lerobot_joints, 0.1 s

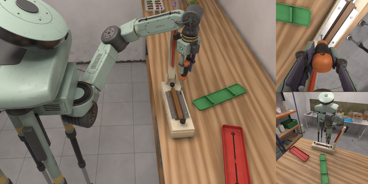R joints -70 112 67 86 -112 -113 31, 676 192 234, 0 0 -100, -83 -55 0, 31. Torso joints 602. Base. Camera 438 -662 889, 2 73 -68, 100 -4 -1
{"j1.pos": -70.4, "j2.pos": 111.9, "j3.pos": 66.9, "j4.pos": 86.3, "j5.pos": -112.1, "j6.pos": -113.1, "j7.pos": 31.4, "grip.pos": 26, "t1.pos": 602.0, "forward.pos": 0.0, "left.pos": 0.0, "turn_left.pos": 0.0}

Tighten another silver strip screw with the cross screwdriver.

{"j1.pos": -71.0, "j2.pos": 112.0, "j3.pos": 67.1, "j4.pos": 86.9, "j5.pos": -112.9, "j6.pos": -112.4, "j7.pos": 52.3, "grip.pos": 18, "t1.pos": 603.0, "forward.pos": 0.0, "left.pos": 0.0, "turn_left.pos": 0.0}
